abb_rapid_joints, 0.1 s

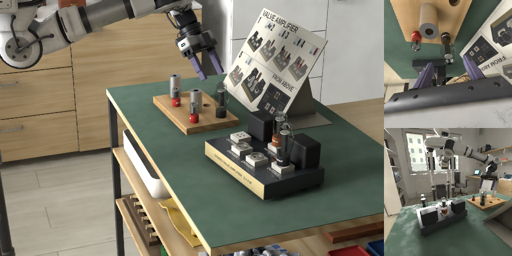R joints 10 109 -110 94 -96 95 -44, 768 191 152, 32 -47 -82, 83 56 0, 67. Torso joints 639. Base. Camera 262 -1538 773, 23 89 -41, 97 -25 0
MoveAbsJ [10.2,109.4,-110.0,93.5,-95.6,94.6,-43.9], vmax, fine, tool0;
g_MoveTo 67.0;
Set_torso [639.0];
Set_base [0.0,0.0,0.0];

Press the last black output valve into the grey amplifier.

MoveAbsJ [10.3,109.4,-109.9,93.5,-95.5,94.6,-43.7], vmax, fine, tool0;
Set_base [-0.1,-0.1,0.0];
